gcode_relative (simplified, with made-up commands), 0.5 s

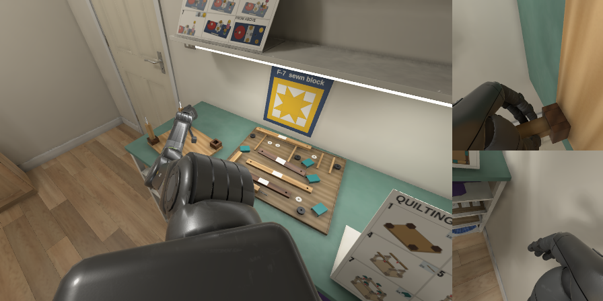R 277 -376 204, -25 4 -97, 95 -16 -26, 96, tips 15 -12 123, 21 106 124, 4 106 125, -13 107 122, -28 104 102. L -60 937 70, -51 71 -49, -81 -59 0, 17, tips 15 -30 124, 24 -62 125, 6 -62 126, -10 -43 56, -22 -42 51. Base. Head 79 44. Camera 5 81 621, 14 71 -69, 98 -19 0

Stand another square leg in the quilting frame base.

T2 G91 G1 X0.1 Y0.4 Z0.0 A0.0 B0.0 C0.0 S25.7
T2 M100 (thumb) -1.9 14.0 2.2
T2 M100 (index) 0.9 -10.2 1.6
T2 M100 (middle) 0.4 -10.1 1.7
